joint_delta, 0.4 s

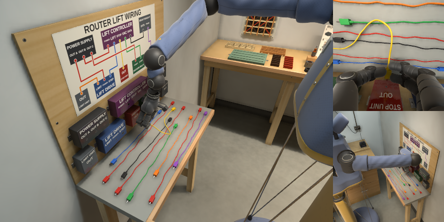R joints 87 23 -113 100 -64 -21 78, 771 -49 90, 24 -1 -97, 5 100 0, 5, tips 0 -16 160, 15 9 162, -15 14 161. Torso joints 868. Base. Camera 335 681 768, 33 -74 -58, -91 -40 0

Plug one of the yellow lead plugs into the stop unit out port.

R501497498491501503496495t500521486i500480488m500482490 B500500500
